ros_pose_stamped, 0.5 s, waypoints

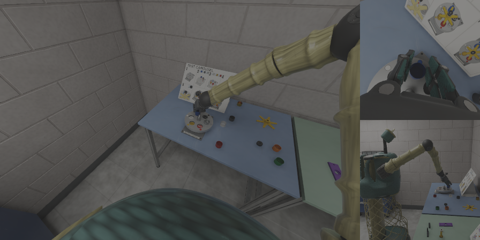R 808 135 896, 56 27 -78, 43 -90 -1, 37. Camera 126 27 1466, 66 24 -71, 34 -94 0
pose: {position: {x: 0.8082, y: 0.1352, z: 0.8957}, orientation: {x: -0.921, y: -0.208, z: -0.320, w: 0.076}}
gripper: {position: 0.0375}

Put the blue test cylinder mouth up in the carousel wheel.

pose: {position: {x: 0.8084, y: 0.1346, z: 0.8853}, orientation: {x: -0.915, y: -0.207, z: -0.337, w: 0.078}}
gripper: {position: 0.0258}
